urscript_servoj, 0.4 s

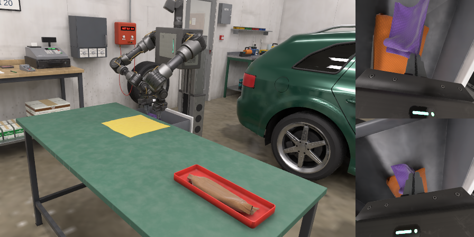R joints 54 21 -116 116 -59 -38 78, 216 -126 740, -15 12 -98, -98 -16 13, 3. L joints 57 4 -127 112 -43 -43 -77, 195 10 738, -8 -27 -96, -98 -16 12, 3. Torso joints 815. Base. Camera 1237 1725 1389, -55 -77 -31, -82 57 5
servoj([0.9500, 0.3750, -2.0264, 2.0281, -1.0302, -0.6687, 1.3682]) # right
rq_move(247) # right
servoj([0.9969, 0.0782, -2.2084, 1.9549, -0.7507, -0.7507, -1.3487]) # left
rq_move(248) # left
set_torso([0.815])
set_base([0.000, 0.000, 0.0000])

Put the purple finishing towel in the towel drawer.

servoj([0.8767, 0.3686, -2.0562, 1.8767, -0.9457, -0.5329, 1.2448]) # right
rq_move(244) # right
servoj([0.8666, 0.1305, -2.1716, 1.8109, -0.6576, -0.6090, -1.5391]) # left
rq_move(244) # left
set_base([0.000, 0.000, 0.0001])
